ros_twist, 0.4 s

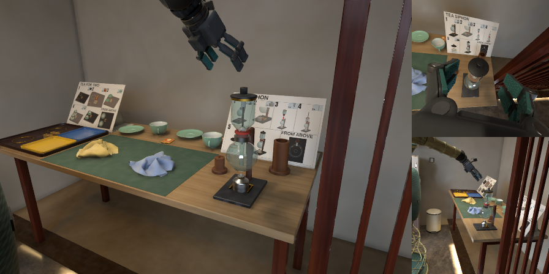R 734 -67 438, 73 9 -68, 13 -99 1, 90. Base. Camera 207 -612 473, 61 73 -31, 77 -64 -1

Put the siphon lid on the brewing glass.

finished: true
